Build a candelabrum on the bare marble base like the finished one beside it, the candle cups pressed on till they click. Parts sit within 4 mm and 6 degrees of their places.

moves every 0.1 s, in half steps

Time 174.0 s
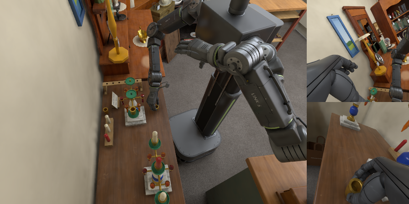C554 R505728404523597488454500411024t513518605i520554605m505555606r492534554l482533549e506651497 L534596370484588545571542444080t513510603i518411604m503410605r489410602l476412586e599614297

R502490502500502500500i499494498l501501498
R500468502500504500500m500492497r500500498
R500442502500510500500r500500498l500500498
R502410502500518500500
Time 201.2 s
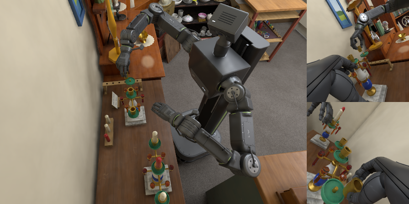C554 R462668420493597475475474407024t513519605i520556605m506557605r491535548l482535543e504634519 L513673362484588546571542444080t513510603i518411604m503410605r489410602l476412586e595679300

R502498502
hold
R504500499
R515500495504500499500
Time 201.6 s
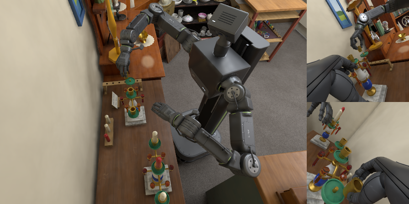C554 R462668420494597475475474407024t513519605i521556605m506557605r491536547l482536543e504634519 L513673362484588546571542444080t513510603i518411604m503410605r489410602l476412586e595679300

R529502490508500499500
R533506490510500498500
R527512491508500500500
R517516495
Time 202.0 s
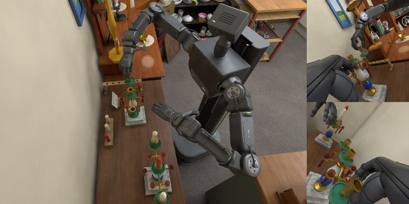C554 R467669419495598480475479405024t513519605i521556605m506557605r491536547l482536543e504632518 L513673362484588546571542444080t513510603i518411604m503410605r489410602l476412586e595679300

R510518498502500500500
R504516501
R502514502
hold
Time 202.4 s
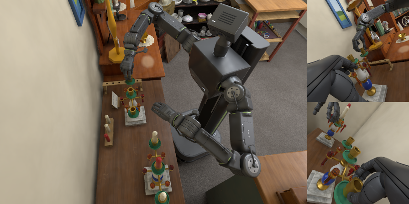C554 R467672419495598481475480405024t513519605i521556605m506557605r491536547l482536543e503632518 L513673362484588546571542444080t513510603i518411604m503410605r489410602l476412586e595679300

hold
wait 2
Lr500501500
Li501500500m501500500r500517501l501507503
Li502500500r501544490l503531505
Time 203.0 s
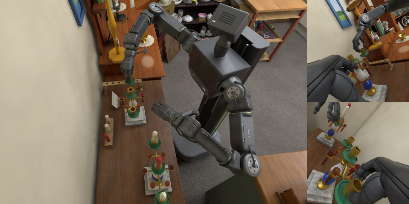C554 R468673419495598481475480405024t513519605i521556605m506557605r491536547l482536543e503633518 L513673362484588546571542444080t513510603i518411604m504410605r489414603l477414587e595679300

Lm502500500r502553464l506551489
Lr502537456l505546464
Ll505523460
Lr501501488l501503476
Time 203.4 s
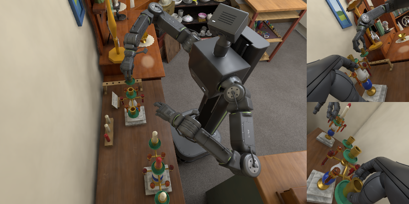C554 R468673419495598481475480405024t513519605i521556605m506557605r491536547l482536543e503633518 L513673362484588546571542444080t513510603i520411604m505410605r492467561l483468559e595679300

Ll500499494
Rt501510498i499496499m499496499 Lr500499496l500500498
Rt500503500i500499500m500499500
R502496502t500499500i500501500m500501500 Lr500500498
